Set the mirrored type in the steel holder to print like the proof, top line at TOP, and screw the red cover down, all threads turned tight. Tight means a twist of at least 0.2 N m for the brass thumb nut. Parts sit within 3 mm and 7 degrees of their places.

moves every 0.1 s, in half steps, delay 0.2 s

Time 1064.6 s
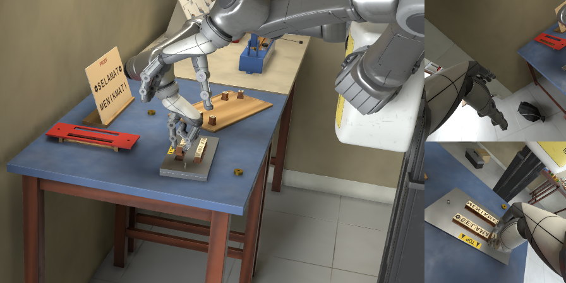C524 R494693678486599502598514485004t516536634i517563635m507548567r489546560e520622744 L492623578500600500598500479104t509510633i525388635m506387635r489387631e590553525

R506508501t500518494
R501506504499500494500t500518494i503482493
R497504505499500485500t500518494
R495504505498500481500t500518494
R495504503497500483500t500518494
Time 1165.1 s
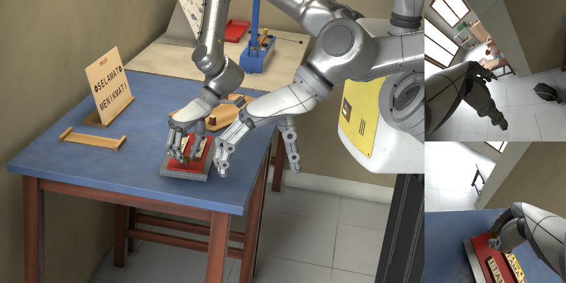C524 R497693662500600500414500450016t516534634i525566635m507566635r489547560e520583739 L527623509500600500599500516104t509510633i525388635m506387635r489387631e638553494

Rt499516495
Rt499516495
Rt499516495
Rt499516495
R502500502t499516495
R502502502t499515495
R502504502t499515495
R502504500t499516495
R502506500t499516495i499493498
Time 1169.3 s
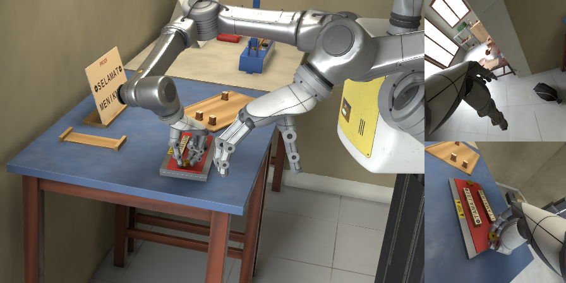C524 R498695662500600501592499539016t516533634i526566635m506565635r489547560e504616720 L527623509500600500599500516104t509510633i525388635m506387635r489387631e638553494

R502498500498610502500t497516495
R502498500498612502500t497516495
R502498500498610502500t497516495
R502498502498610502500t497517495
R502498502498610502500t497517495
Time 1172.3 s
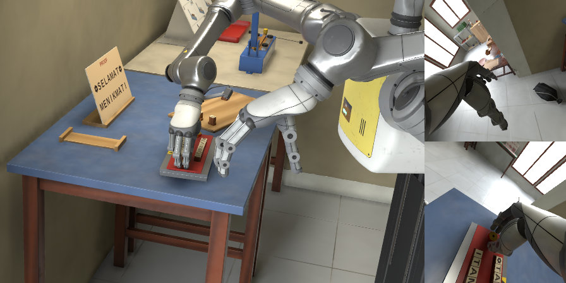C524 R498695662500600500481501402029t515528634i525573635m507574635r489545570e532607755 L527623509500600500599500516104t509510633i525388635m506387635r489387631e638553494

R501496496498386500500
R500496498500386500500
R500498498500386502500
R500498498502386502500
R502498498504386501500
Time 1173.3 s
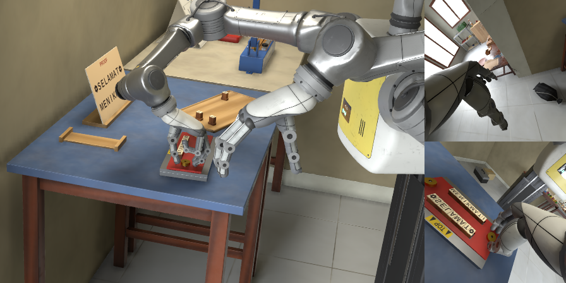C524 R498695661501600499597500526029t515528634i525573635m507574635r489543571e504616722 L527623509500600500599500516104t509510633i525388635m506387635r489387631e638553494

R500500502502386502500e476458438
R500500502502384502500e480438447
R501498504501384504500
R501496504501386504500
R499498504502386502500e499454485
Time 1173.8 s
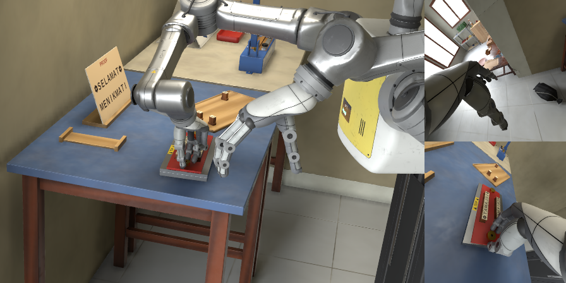C524 R498695661501600499527500596029t515528634i525573635m507574635r489543571e499605709 L527623509500600500599500516104t509510633i525388635m506387635r489387631e638553494

R499498504500386502500
R500498502500384502500
R501498504500384502500e522464541
R501500504500386502500
R501502504500402502500
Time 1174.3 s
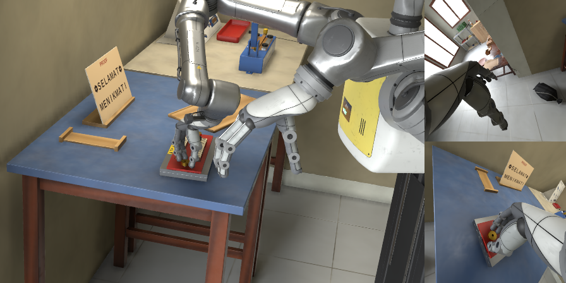C524 R498695662501600500430500571029t515528634i525573635m507574635r489543571e501594712 L527623509500600500599500516104t509510633i525388635m506387635r489387631e638553494

R502500502498428502500
R500500500498458500500
R500498500498482500500
hold
R502498502
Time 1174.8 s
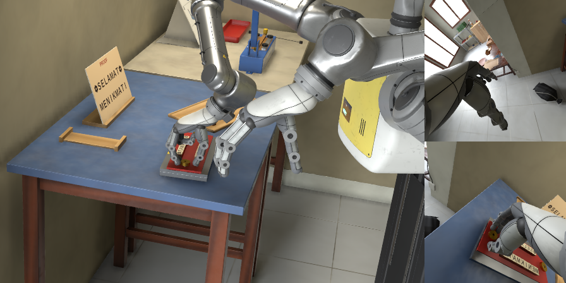C524 R498695662500600501401500512029t515528634i525573635m507574635r489543571e507588722 L527623509500600500599500516104t509510633i525388635m506387635r489387631e638553494

hold
hold
hold
R502500502
R499500504
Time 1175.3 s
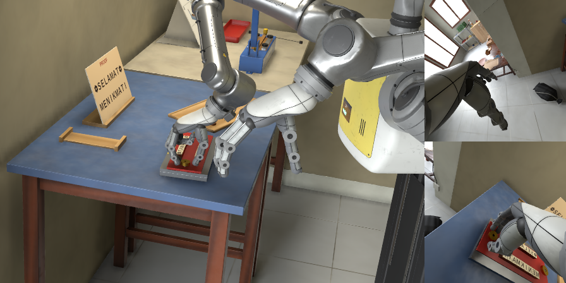C524 R498695662500600500401500512029t515528634i525573635m507574635r489543571e508588723 L527623509500600500599500516104t509510633i525388635m506387635r489387631e638553494

hold
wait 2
Rt500503500i500498500m500496500
Rt501506500i500494500m500493500
Rt501509500i500491500
Rt501504500i500496500m500495500
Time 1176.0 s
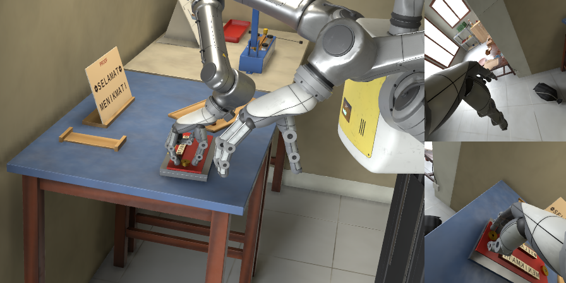C524 R498695662500600500401500512024t515531634i525571635m507570635r489543571e508588723 L527623509500600500599500516104t509510633i525388635m506387635r489387631e638553494

Rt500500499i500500499m500499500
Rt500506498i499497499m499496498r500500499
Rt501513496i499494498m499494497r500500497
Rt502517495i499492498m499492497
Rt501516495r500500497
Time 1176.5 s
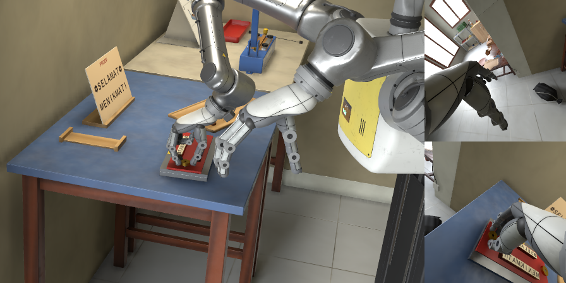C524 R498695662500600500401500512018t516533634i525568635m507567635r489543570e508588723 L527623509500600500599500516104t509510633i525388635m506387635r489387631e638553494

R502498500t501516495i499492498r500500497
R502498500500512500500t501516495r500500497
R502498500500536500500t500510497i499494498m500496498r500500497
R502498500500564500500t500511497r500501497
R502500498500590500500t500512497i498493498r500501497
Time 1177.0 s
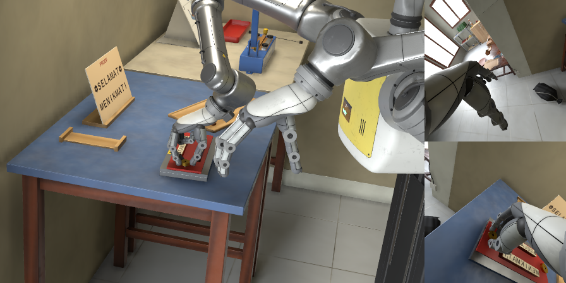C524 R498695662500600500403500523016t516534634i526568635m506565635r489543565e506590721 L527623509500600500599500516104t509510633i525388635m506387635r489387631e638553494

R502500498502606500500t501514496m500496498r500501497e467548442
R502498500502612500500t501516495i498492498m500495498r500501498
R500498500502614500500t501516495
R500498500500614500500t501516495r500502499e490544480
R502498502500614500500t500516495
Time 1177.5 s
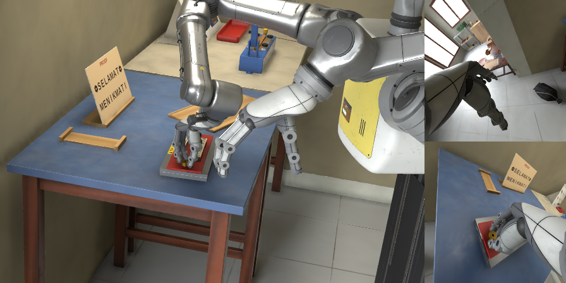C524 R498695662500600500460500592016t516534634i526568635m506565634r489545561e500602709 L527623509500600500599500516104t509510633i525388635m506387635r489387631e638553494

R502500502500614500500t500516495
R500500502500614500500t500516495
R500498502498614500500t500516495
R501498504498614500500t500516495
R501498504498614500500t500516495i499491497m501496498e522526551
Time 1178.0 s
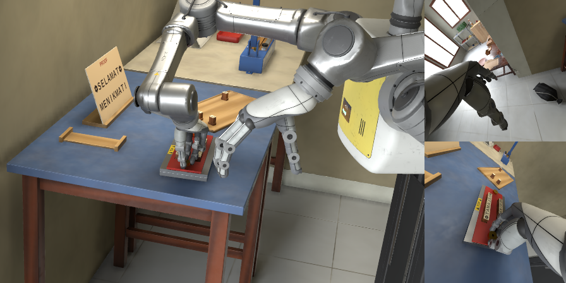C524 R498695661500600500558500582016t516534634i526568635m506565635r489547560e500612713 L527623509500600500599500516104t509510633i525388635m506387635r489387631e638553494

R501500504498614500500t500516495
R501500504498614500500t500516495
R501498504498614500500t500516495
R503498505500614500500t500516495i498493498e549504579
R503498505498614500500t500516495
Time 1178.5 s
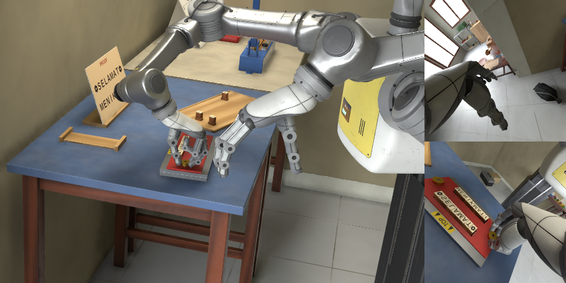C524 R497696661500600501600500492016t516534634i526567635m507565634r489547560e509618729 L527623509500600500599500516104t509510633i525388635m506387635r489387631e638553494

R503498505498614500500t500517495
R503498505498616502500t500517495
R503498505498616502500t500516495
R505498505498600502500t500516495
R505498503498572500500t500516495i498492497
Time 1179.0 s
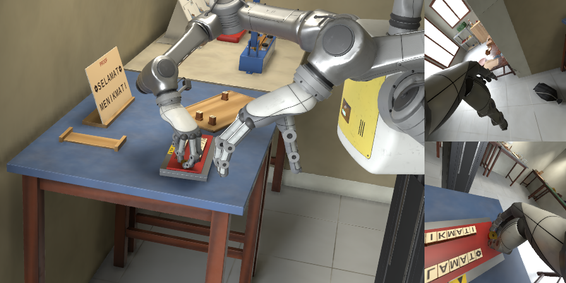C524 R497696662500600501545501410016t516534634i526567635m507566634r489547560e525615749 L527623509500600500599500515104t509510633i525388635m506387635r489387631e638553494

R504498501498542500500t500515495
R504498501498518502500t500515495
Rt500515495
Rt500515495
R504498501500500500500t500515495
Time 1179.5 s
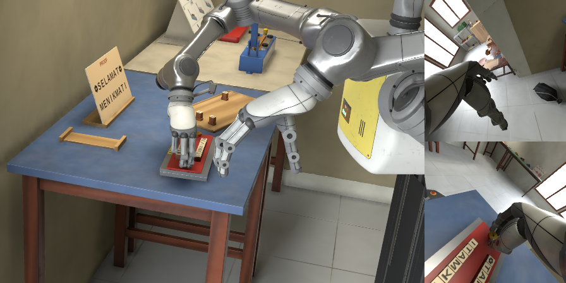C524 R497696662500600500510500401016t516535634i526567635m507566635r489547560e531612754 L527623509500600500599500516104t509510633i525388635m506387635r489387631e638553494

Rt500508498i499496499m500497499
Rt500499500i500499500m500499500
Ri500501500m500501500
hold
Rt500500499i500501500m500501500
Rt500499500i500501500m500502500
Rt499497500i500504500m500504500
Rm500504500
Ri500502500
Rt500499500m500502500r500498504
R502498500500488500500t500499500r500497507
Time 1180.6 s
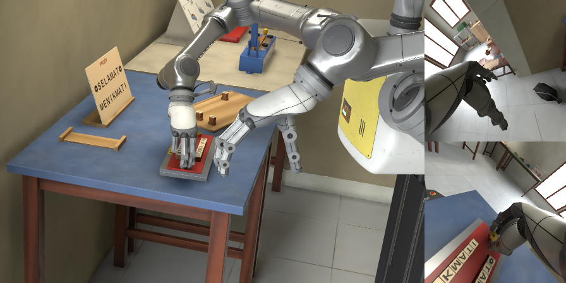C524 R497696662500600500510500401026t515530634i526572635m507572635r489547560e531612754 L527623509500600500599500516104t509510633i525388635m506387635r489387631e638553494

R502498500500466500500i500501500r500497507
R500496500500438500500r500499506e462514468
R500496498500410500500r500500504
R501494496500392500500t500499500
R503496496500386500500
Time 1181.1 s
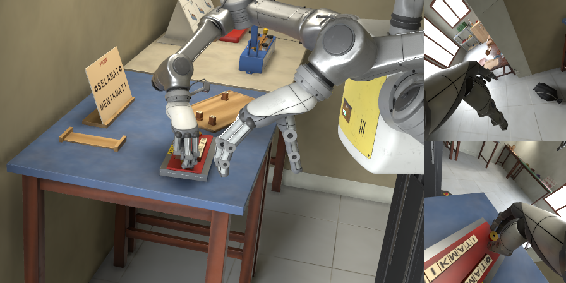C524 R497695663500600500541500409028t515529634i526573635m507573635r489543569e524615749 L527623509500600500599500516104t509510633i525388635m506387635r489387631e638553494

R500496498502386500500r500500501
R502496498502386500500
R502496498502386500500
R502498498504386501500
R502498498504386501500e455480418
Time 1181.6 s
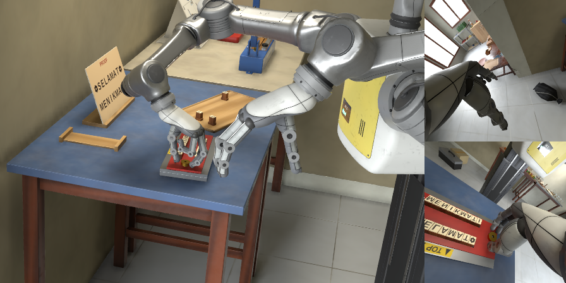C524 R498695662500600498599500488029t515528634i526573635m507573635r489543571e509617729 L527623509500600500599500516104t509510633i525388635m506387635r489387631e638553494

R502498500502388500500
R504498501502388502500
R504498501502386502500e478460447
R502498502502386502500e480438445
R502498502502386500500
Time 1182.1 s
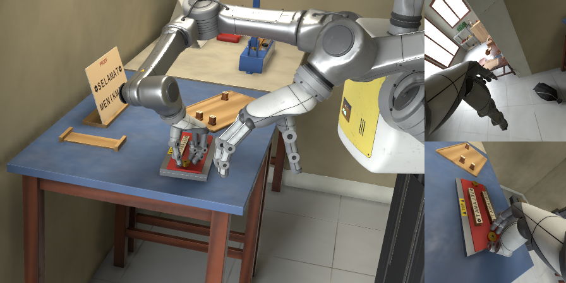C524 R498695662500600499562501578029t515528634i526573635m507573635r489543571e500611713 L527623509500600500599500516104t509510633i525388635m506387635r489387631e638553494

R502496502502386500500
R502498502500386502500
R502498502500388502500
R503498505500388500500
R501498504500388500500
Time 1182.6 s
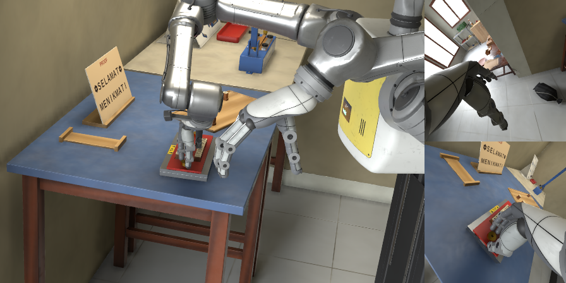C524 R498695662500600500463501593029t515528634i526573635m507573635r489543571e500598709 L527623509500600500599500516104t509510633i525388635m506387635r489387631e638553494

R502502502500388502500
R504502503500402502500
R504502503498430500500
R502500502498458500500
hold
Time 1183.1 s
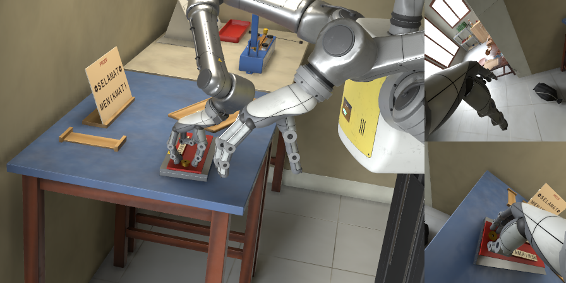C524 R498695662500600501403500524029t515528634i526573635m507573635r489543571e506589721 L527623509500600500599500516104t509510633i525388635m506387635r489387631e638553494

hold
hold
Rt500502500i500497500m500497500
Rt501505500i500494500m500494500
Rt501509500i500491500m500491500
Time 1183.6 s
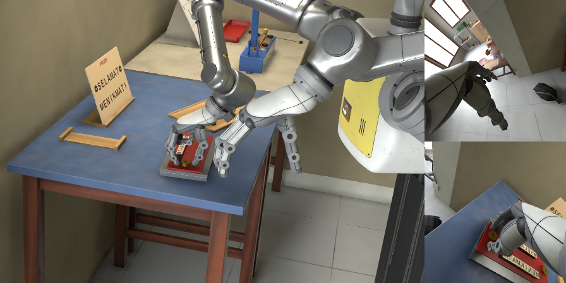C524 R498695662500600500401500512029t515528634i526573635m507573635r489543571e508588723 L527623509500600500599500516104t509510633i525388635m506387635r489387631e638553494

Rt501508500i500495500m500496500
Rt500499500i499501499
Rt500504499i498496499m500498499r500500499
Rt501510497i498492498m499494498r500500497
Rt501513496i499490498m499493497
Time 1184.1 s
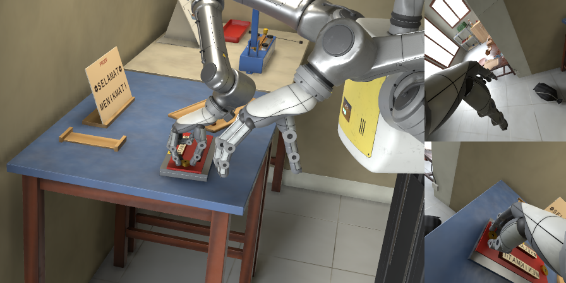C524 R498695662500600500401500513019t516533634i526570635m507567635r489543571e508588723 L527623509500600500599500516104t509510633i525388635m506387635r489387631e638553494

Rt500509497i499492498m500495498r500500497
Rt500509497i499493498m500496498r500500497
R502500500500512500500t500509498r500500497
R502500500500534500500t500511497i499492498r500500497
R502500500500562500500t500509497i499493498m500497499r500501497
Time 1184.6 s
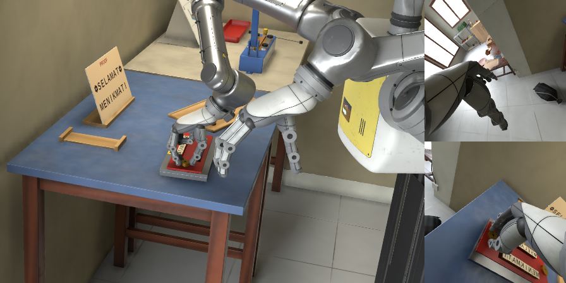C524 R498695662500600500401500516016t516534634i526568636m507565635r489544566e507589722 L527623509500600500599500516104t509510633i525388635m506387635r489387631e638553494

R502500498500590500500t500511497i499493498m500496499r500501497
R502500498500606500500t500513496i498492497m500495498r500501497e469546443
R502500498500614500500t500515495
R502500498502614500500t500515495i498492497r500501498
R502500500500614498500t500515496
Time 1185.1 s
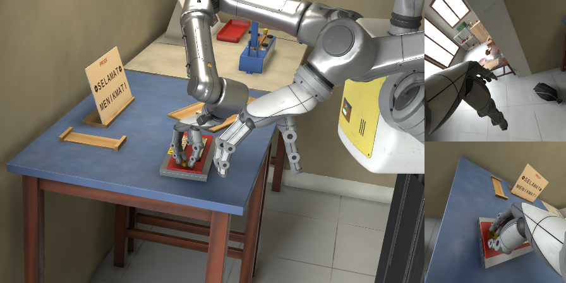C524 R498696662500600499442500582016t516534634i526567635m507565635r489545562e500599711 L527623509500600500599500516104t509510633i525388635m506387635r489387631e638553494

R500500500500614500500t500514496r500502499
R500500500500614500500t500514496e501540506
R500500502500612500500t500514495
R500500502500612500500t500514496
R500500502498612500500t500515495
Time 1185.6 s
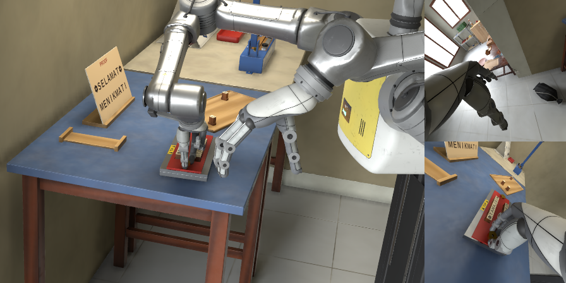C524 R498696662500600500540500591016t516534634i525568635m507565634r489547560e500610711 L527623509500600500599500516104t509510633i525388635m506387635r489387631e638553494

R501500504498614500500t500514495
R501500504498614500500t499514495e529518561
R501500504500614500500t499515495i499492498
R501498504500612502500t499515495
R501498504498614502500t499515495
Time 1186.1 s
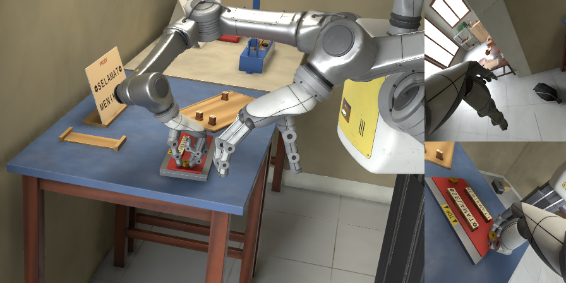C524 R498696661500600501599499513016t516534633i525567635m507564634r489547560e506617724 L527623509500600500599500516104t509510633i525388635m506387635r489387631e638553494

R503500505498614502500t499515495
R503500507498614502500t499516495
R503498505498612502500t499516495
R503498505498614502500t499516495
R505498505498598502500t499515496
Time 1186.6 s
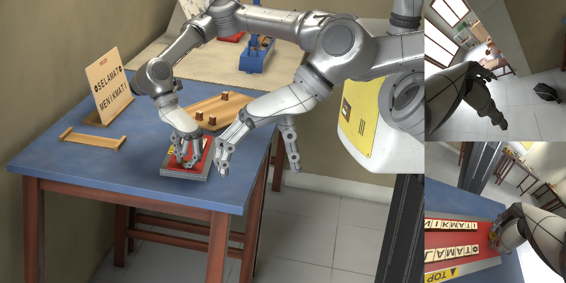C524 R497696662500600501562501422016t516534633i526567635m507564634r489547560e521616746 L527623509500600500599500516104t509510633i525388635m506387635r489387631e638553494

R505498505498572502500t499515496
R505498503498542502500t499515495e523478519
R506498501498518502500t499515495
Rt498514495
Rt498514495
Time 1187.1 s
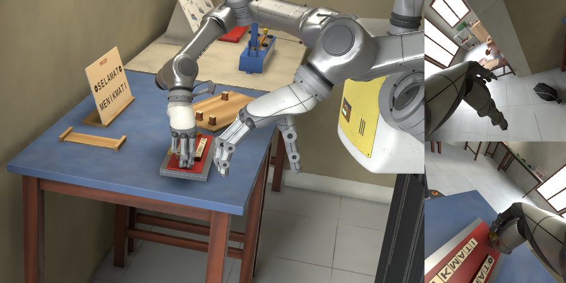C524 R497696662500600500510500401016t516534634i526567635m507565635r489547560e530611754 L527623509500600500599500516104t509510633i525388635m506387635r489387631e638553494

Rt498514495
R502498500500500500500t498514496
Rt498514496
Rt498514495
R504498501t498514495
R502498500500500500500t498514495
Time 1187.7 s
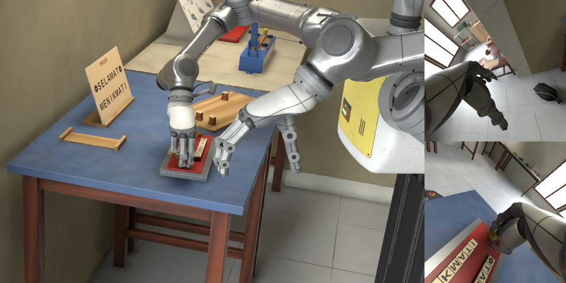C524 R497696662501600500509500400016t516534633i526568635m507565635r489547560e530611754 L527623509500600500599500516104t509510633i525388635m506387635r489387631e638553494

Rt498514495
Rt498514495
Rt498514495
Rt498510497i499494498m500497498
Rt499503500i500498500m500499500
Rt500499500i500501500m500501500
R502498500
Ri500501500m500501500
Rt500499500i500501500m500501500
Rt500497500i500504500m500504500
Ri500503500
Ri500503500m500504500r500499503
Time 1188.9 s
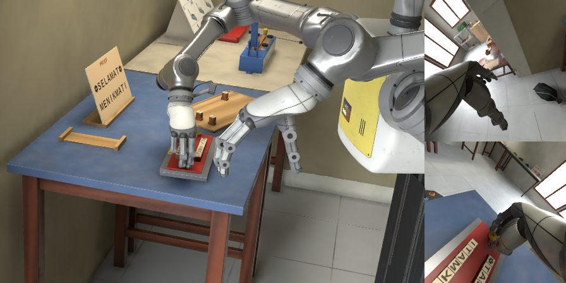C524 R497696662501600500509500400020t516532633i526570636m507567635r489547560e530611754 L527623509500600500599500516104t509510633i525388635m506387635r489387631e638553494

Rm500503501r500499505
R502498500500494500500t500499501r500499506
R504498501500472502500r500499506
R506498501502448502500m500501500r500499505
R504496499502420500500t500499500r500498504
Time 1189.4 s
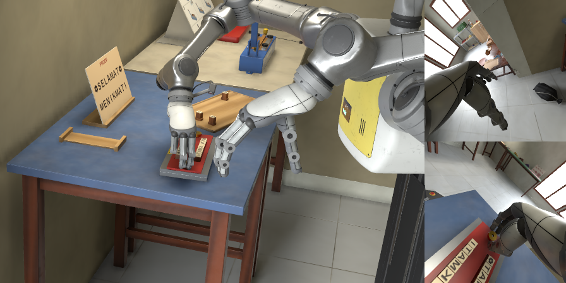C524 R497696662501600500513500401028t515529634i526573636m507572636r489546566e530612753 L527623509500600500599500516104t509510633i525388635m506387635r489387631e638553494

R502494498500398500500
R500494498500388500500
R500496498502386500500r500500501
R502496498502386498500
R504496499502386498500e437492410
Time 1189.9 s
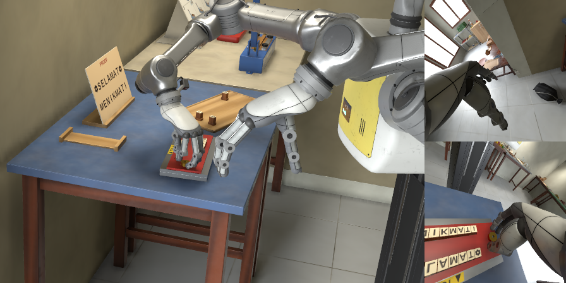C524 R497695662499600499582500442029t515528634i526573636m507573635r489543571e516618739 L527623509500600500599500516104t509510633i525388635m506387635r489387631e638553494

R502498498502386500500
R502498498504388501500
R502498500504388501500
R502498500502386500500
R504498501502386502500e477470442
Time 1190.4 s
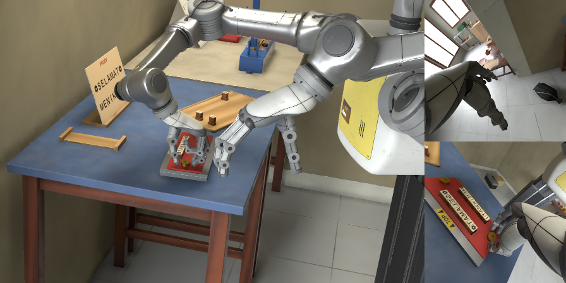C524 R498695662500600499592500540029t515528634i526573636m507573635r489544571e503615719 L527623509500600500599500515104t509510633i525388635m506387635r489387631e638553494

R504498501502386502500e479444443
R504498503502386500500
R501498504502386500500e492452468
R502498502500388502500
R502498502500388502500
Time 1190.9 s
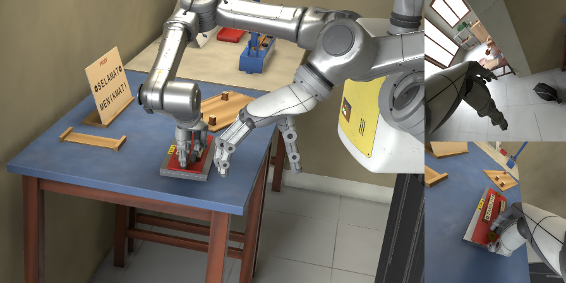C524 R498695662501600500513500599029t515528634i526573636m507573635r489544571e499604708 L527623509500600500599500516104t509510633i525388635m506387635r489387631e638553494

R501498504500388500500
R501498504500388500500
R503500505500386502500
R504502503500394502500
R504502503500418500500
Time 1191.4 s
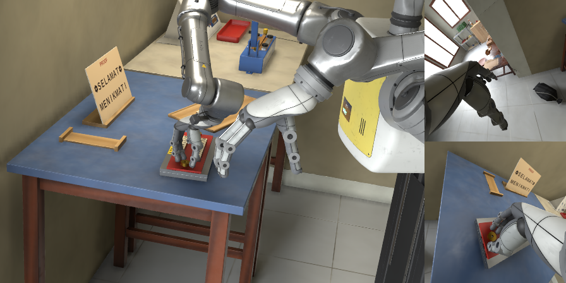C524 R498695662501600500421500562029t515528634i526573636m507573635r489544571e503593714 L527623509500600500599500516104t509510633i525388635m506387635r489387631e638552494

R502502502498446500500
R502502502498474500500
hold
R500498500
hold
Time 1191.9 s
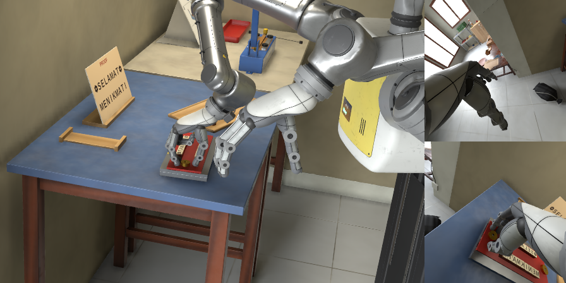C524 R498696662501600501401500512029t515528634i526573636m507573635r489544571e507588722 L527623509500600500599500516104t509510633i525388635m506387635r489387631e638552494

hold
Ri500498500m500499500
Rt501503500i500495500m500496500
Rt501507500i500494500m500495500
Rt502510501i499494500m500495500
Rt501504500i499498500m500495500
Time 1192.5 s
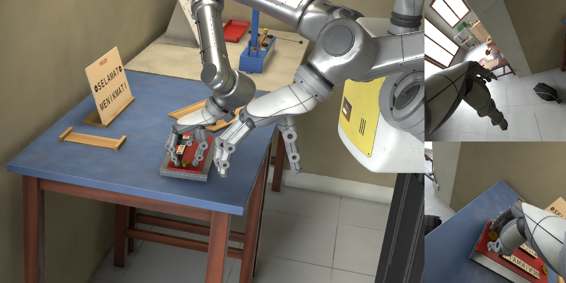C524 R498696662500600500401500512025t515530634i526570636m507570636r489544571e507588722 L527623509500600500599500516104t509510633i525388635m506387635r489387631e638552494

Rt500501499i499497499m500499499
Rt501507497i499494498m500496498r500500499
Rt501514496i499491497m500494497r500500497
Rt502518495i499490497m500492497
Rt501517495r500500497
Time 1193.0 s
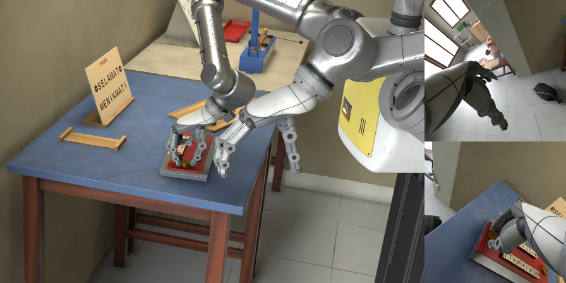C524 R498696662500600500401500512018t516534634i526568636m507567635r489544571e507588722 L527623509500600500599500516104t509510633i525388635m506387635r489387631e638552494

Rt501516495i498490497r500500497
R502498500500514502500t501516495r500500497
R502498500500538500500t501514496i498491498m499494498r500500497
R502498500500566500500t501511497i499492498m499496498r500501497
R502500500500592500500t501512496m500495498r500501497
